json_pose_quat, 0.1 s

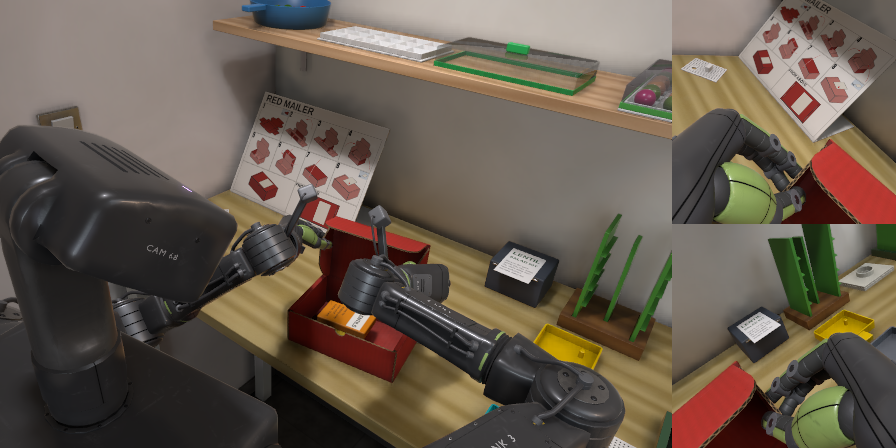R 598 -98 171, 73 38 -56, 48 -88 2, 3, tips 18 36 125, 25 56 127, 6 51 125, -10 43 55, -22 42 51. L 598 96 172, 74 -37 -56, -46 -89 -1, 4, tips 18 -36 124, 24 -57 127, 7 -53 127, -10 -43 56, -22 -41 51. Base. Camera -166 -315 715, 77 39 -50, 48 -88 6
{"right": {"position": [0.598, -0.098, 0.171], "rotation": [0.106, -0.856, -0.221, -0.455], "gripper": 0.003, "thumb": [0.018, 0.036, 0.125], "index": [0.025, 0.056, 0.127], "middle": [0.006, 0.051, 0.125], "ring": [-0.010, 0.043, 0.055], "little": [-0.022, 0.042, 0.051]}, "left": {"position": [0.598, 0.096, 0.172], "rotation": [0.107, 0.858, -0.209, 0.457], "gripper": 0.004, "thumb": [0.018, -0.036, 0.124], "index": [0.024, -0.057, 0.127], "middle": [0.007, -0.053, 0.127], "ring": [-0.010, -0.043, 0.056], "little": [-0.022, -0.041, 0.051]}, "base": [0.000, 0.000, 0.000]}

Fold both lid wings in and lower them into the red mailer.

{"right": {"position": [0.597, -0.090, 0.170], "rotation": [0.115, -0.855, -0.231, -0.451], "gripper": 0.000, "thumb": [0.014, 0.047, 0.121], "index": [0.022, 0.044, 0.123], "middle": [0.006, 0.046, 0.122], "ring": [-0.010, 0.044, 0.055]}, "left": {"position": [0.598, 0.088, 0.172], "rotation": [0.116, 0.856, -0.220, 0.454], "gripper": 0.000, "thumb": [0.015, -0.045, 0.121], "index": [0.022, -0.047, 0.123], "middle": [0.006, -0.045, 0.123], "ring": [-0.010, -0.044, 0.055], "little": [-0.021, -0.041, 0.051]}}
